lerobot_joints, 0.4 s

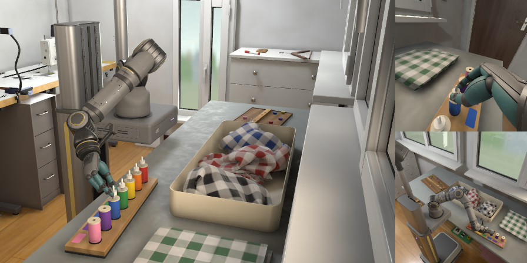R joints 44 63 -52 93 125 58 -60, 257 -534 97, 64 4 -77, 10 -99 4, 5, tips 14 26 105, 13 49 105, 6 38 53. Torso joints 552. Base. Camera 733 -1362 580, -28 91 -32, 95 30 2
{"j1.pos": 44.4, "j2.pos": 63.4, "j3.pos": -52.1, "j4.pos": 92.6, "j5.pos": 124.7, "j6.pos": 58.2, "j7.pos": -59.5, "grip.pos": 6, "thumb_x.pos": 13.9, "thumb_y.pos": 25.8, "thumb_z.pos": 104.5, "index_x.pos": 13.2, "index_y.pos": 49.0, "index_z.pos": 105.4, "middle_x.pos": 5.9, "middle_y.pos": 37.6, "middle_z.pos": 53.0, "t1.pos": 552.0, "forward.pos": 0.0, "left.pos": 0.0, "turn_left.pos": 0.0}

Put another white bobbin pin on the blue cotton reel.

{"j1.pos": 44.7, "j2.pos": 64.2, "j3.pos": -51.6, "j4.pos": 92.4, "j5.pos": 125.5, "j6.pos": 58.1, "j7.pos": -60.3, "grip.pos": 0, "thumb_x.pos": 14.2, "thumb_y.pos": 36.4, "thumb_z.pos": 101.6, "index_x.pos": 15.0, "index_y.pos": 37.3, "index_z.pos": 101.2, "middle_x.pos": 5.8, "middle_y.pos": 37.7, "middle_z.pos": 53.5, "t1.pos": 551.9, "forward.pos": 0.0, "left.pos": -0.1, "turn_left.pos": 0.0}
